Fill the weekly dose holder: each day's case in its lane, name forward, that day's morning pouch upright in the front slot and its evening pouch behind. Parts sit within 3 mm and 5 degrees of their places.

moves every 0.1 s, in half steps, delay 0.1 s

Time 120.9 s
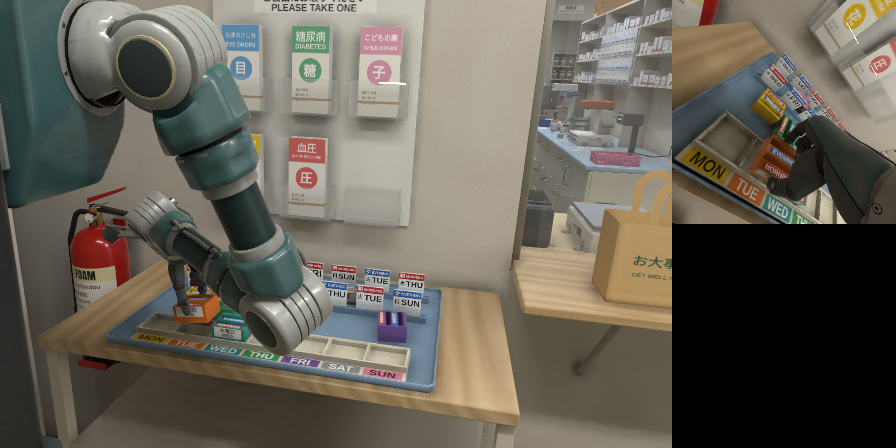C517 R434610480514599498520500598035t515512624i515580625m506545563r490543556l478542551e486577404

R497534507501504498500
R496530505
R496518500
R494508500500500500500
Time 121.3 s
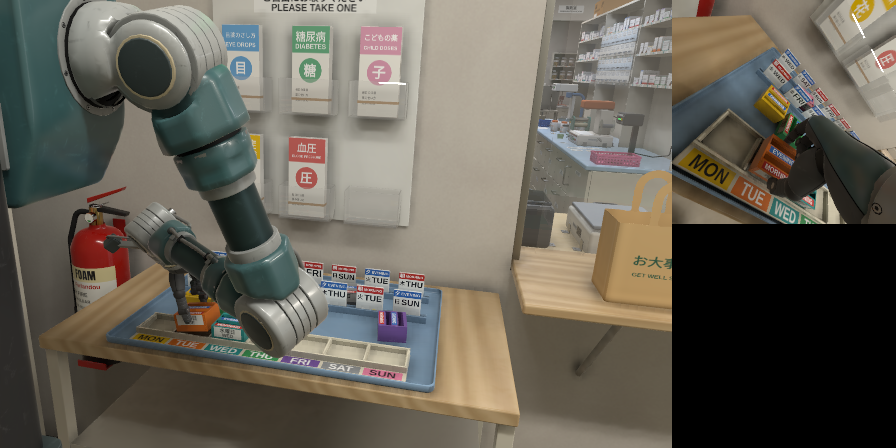C517 R434616481514599497522499598035t515512624i515579625m506545563r490543556l478542551e484577403

R489504500499500502500
R494504500501500509500
R501508498503500516500
R508510495504500518500e532492478
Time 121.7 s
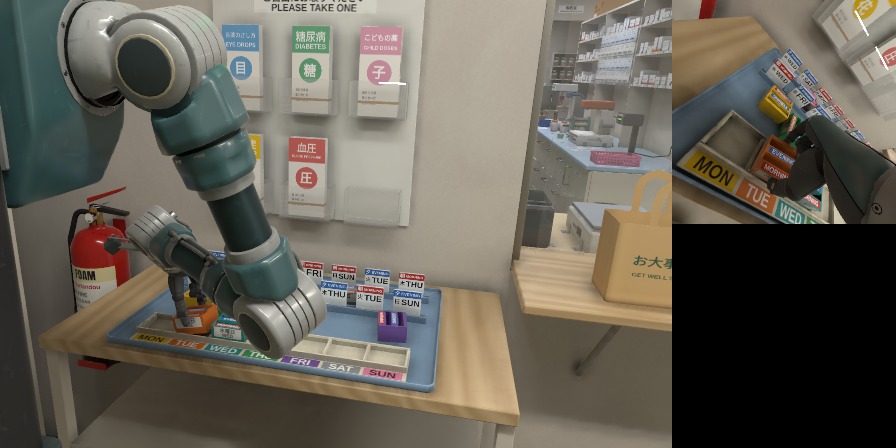C517 R433617482510599498522500598035t514512624i514580625m506545563r490543556l478542551e484577403

R510510495504500518500e534490478
R507506498504500512500
R501502498
hold
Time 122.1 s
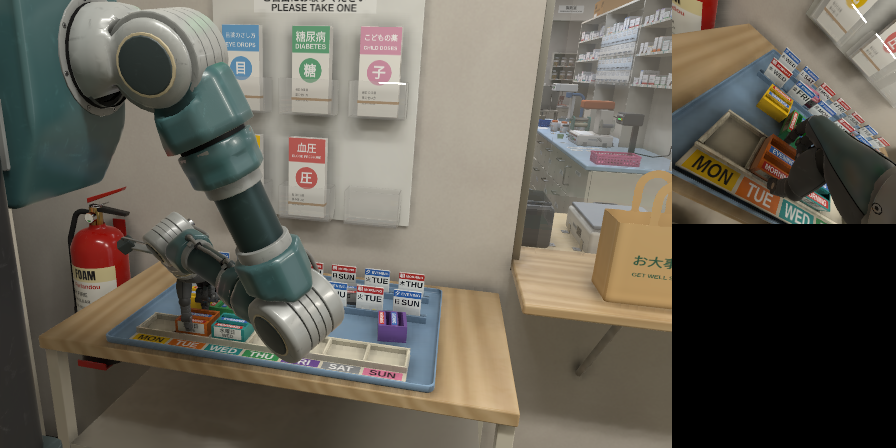C517 R434619481499600500521500598035t515512624i514580625m506545563r490543556l478542551e490576398

hold
Rt501510499i501491499
R498498499t501500500i500499500
Rt500499500i500501500
Rt500498500i500501500
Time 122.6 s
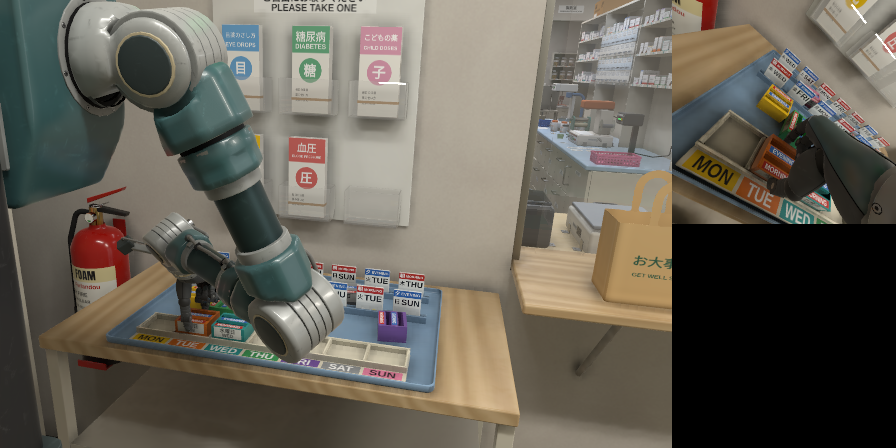C517 R434618481500600500521500598037t515511624i514581625m506545563r490543556l478542551e489576398

R498498499t500498500i500502500
R498496499t500498500i500502500
R499488497t500496500i500505500m500499504r500498504l501498502
R498480499t500497500m500498507r500499503l500499503
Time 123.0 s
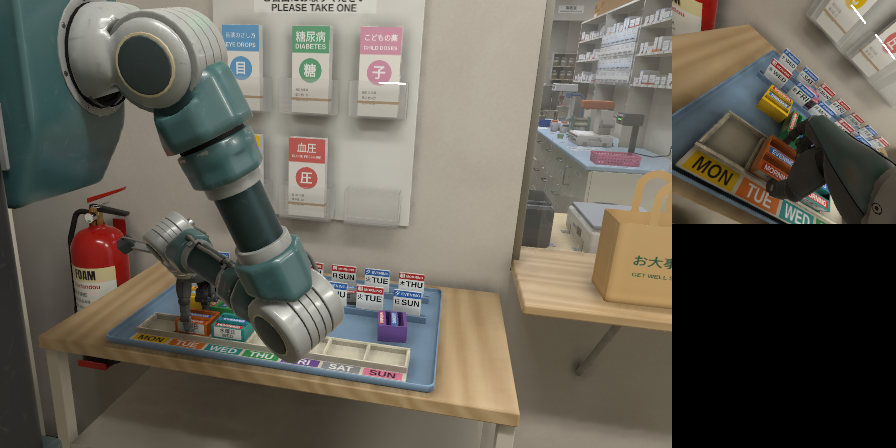C517 R434618481500600500521500598040t515508624i514583625m506545563r490543556l478542551e490576398

R497474509m500498507r500498506l501498506
R492474522t500499500i501502500m500500506r500499504l500500504
R488476544500498500500t500499500m500501504r500500504l500500502
R484482567m500501503r500500502l500500502
